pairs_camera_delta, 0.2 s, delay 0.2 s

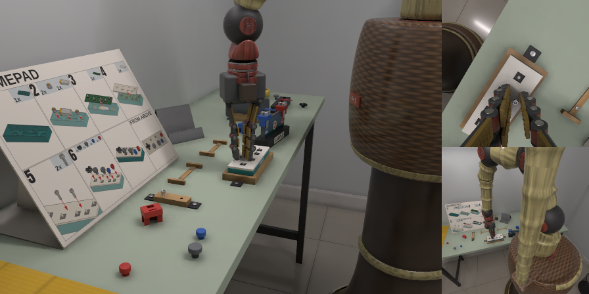R 48 9 922, 1 94 35, -96 10 -25, 14. Base. Camera 382, 0 -94 -35

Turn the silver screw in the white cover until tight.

position x=-1 y=+1 z=+1 rotation rx=+0.1 ry=-0.2 rz=+0.4 grip=-6 | base forward=+0 left=+0 turn_left=+0.0
